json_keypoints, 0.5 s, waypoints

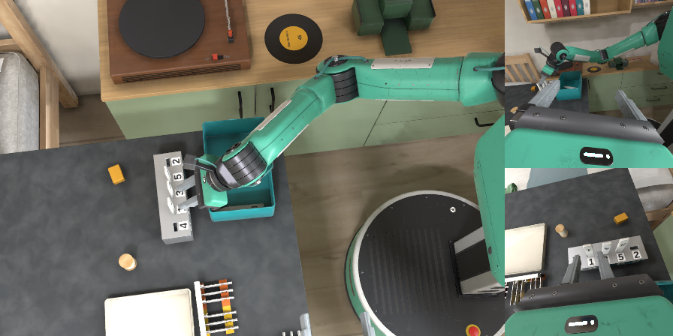R 790 -89 149, 69 10 -72, 12 -99 -2, 32. L 488 205 295, 5 -98 -17, -97 -1 -26, 110. Camera 644 269 1338, -1 -33 -94, -100 4 0
{"right": {"points": [707.7, -100.9, 235.0, 787.0, -63.4, 149.0, 793.3, -115.3, 148.1]}, "left": {"points": [481.8, 323.3, 315.4, 425.4, 204.6, 278.6, 551.0, 205.7, 312.3]}}

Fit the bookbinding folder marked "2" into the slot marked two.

{"right": {"points": [709.7, -183.7, 242.6, 789.5, -146.3, 157.1, 795.8, -198.1, 156.3]}, "left": {"points": [482.2, 322.9, 315.4, 425.8, 204.2, 278.5, 551.4, 205.4, 312.3]}}
